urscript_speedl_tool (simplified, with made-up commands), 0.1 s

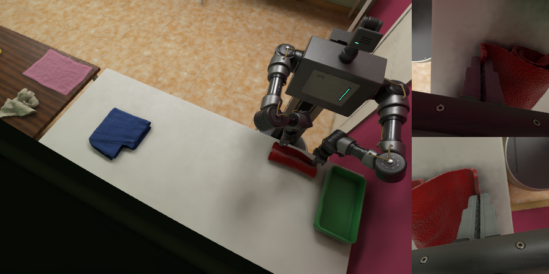R 471 1239 591, -4 100 -8, 44 9 89, 3. L 647 1241 473, -4 100 -8, -44 -9 -89, 3. Base. Camera 1272, 1 89 45, 100 -1 0

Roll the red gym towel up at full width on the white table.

right: speedl(in_tool([0.001, 0.001, 0.012, 0.00, 0.00, 0.00]), a=5)
right: rq_move(245)
left: speedl(in_tool([0.003, 0.003, 0.008, 0.00, 0.00, 0.00]), a=5)
left: rq_move(245)
set_base([0.000, 0.000, 0.00])
